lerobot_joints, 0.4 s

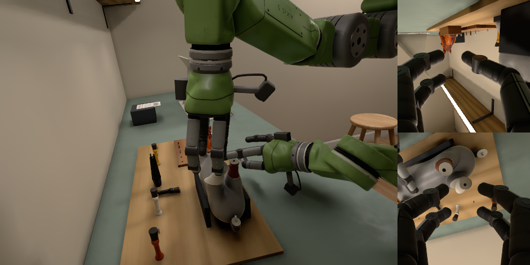R joints -16 30 49 36 113 148 73, 627 -74 165, 8 -9 -99, 50 87 -4, 36, tips 18 -26 147, 18 26 146, -18 26 146, -18 -26 146. L joints -30 7 -5 97 73 -50 -143, 494 -215 79, 37 -90 -22, 93 37 7, 21, tips 18 4 145, 18 -33 147, -18 -33 146, -18 107 125. Torso joints 689. Base. Camera 733 260 359, -24 -89 -38, -94 31 -12
{"right_j1.pos": -15.5, "right_j2.pos": 30.4, "right_j3.pos": 49.4, "right_j4.pos": 35.7, "right_j5.pos": 113.3, "right_j6.pos": 147.5, "right_j7.pos": 72.6, "right_grip.pos": 29, "right_thumb_x.pos": 18.0, "right_thumb_y.pos": -26.1, "right_thumb_z.pos": 146.8, "right_index_x.pos": 18.4, "right_index_y.pos": 26.0, "right_index_z.pos": 146.2, "right_middle_x.pos": -18.4, "right_middle_y.pos": 26.4, "right_middle_z.pos": 146.4, "right_ring_x.pos": -18.4, "right_ring_y.pos": -26.1, "right_ring_z.pos": 146.4, "left_j1.pos": -30.2, "left_j2.pos": 7.1, "left_j3.pos": -4.7, "left_j4.pos": 96.7, "left_j5.pos": 73.4, "left_j6.pos": -50.1, "left_j7.pos": -142.6, "left_grip.pos": 17, "left_thumb_x.pos": 18.4, "left_thumb_y.pos": 4.3, "left_thumb_z.pos": 145.1, "left_index_x.pos": 18.4, "left_index_y.pos": -32.9, "left_index_z.pos": 146.8, "left_middle_x.pos": -18.4, "left_middle_y.pos": -32.8, "left_middle_z.pos": 146.5, "left_ring_x.pos": -18.4, "left_ring_y.pos": 107.2, "left_ring_z.pos": 124.6, "t1.pos": 688.7, "forward.pos": 0.0, "left.pos": 0.0, "turn_left.pos": 0.0}

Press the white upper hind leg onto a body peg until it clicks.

{"right_j1.pos": -15.1, "right_j2.pos": 24.7, "right_j3.pos": 53.2, "right_j4.pos": 40.4, "right_j5.pos": 118.9, "right_j6.pos": 142.9, "right_j7.pos": 60.5, "right_grip.pos": 29, "right_thumb_x.pos": 18.0, "right_thumb_y.pos": -25.9, "right_thumb_z.pos": 146.7, "right_index_x.pos": 18.4, "right_index_y.pos": 26.1, "right_index_z.pos": 146.2, "right_middle_x.pos": -18.4, "right_middle_y.pos": 26.5, "right_middle_z.pos": 146.3, "right_ring_x.pos": -18.4, "right_ring_y.pos": -26.2, "right_ring_z.pos": 146.3, "left_j1.pos": -29.8, "left_j2.pos": 7.3, "left_j3.pos": -5.3, "left_j4.pos": 95.3, "left_j5.pos": 75.2, "left_j6.pos": -50.4, "left_j7.pos": -140.7, "left_grip.pos": 17, "left_thumb_x.pos": 18.4, "left_thumb_y.pos": 4.8, "left_thumb_z.pos": 145.3, "left_index_x.pos": 18.4, "left_index_y.pos": -33.0, "left_index_z.pos": 146.7, "left_middle_x.pos": -18.4, "left_middle_y.pos": -33.1, "left_middle_z.pos": 146.7, "left_ring_x.pos": -18.4, "left_ring_y.pos": 106.5, "left_ring_z.pos": 125.3, "t1.pos": 688.0, "forward.pos": 0.1, "left.pos": -0.1, "turn_left.pos": 0.0}
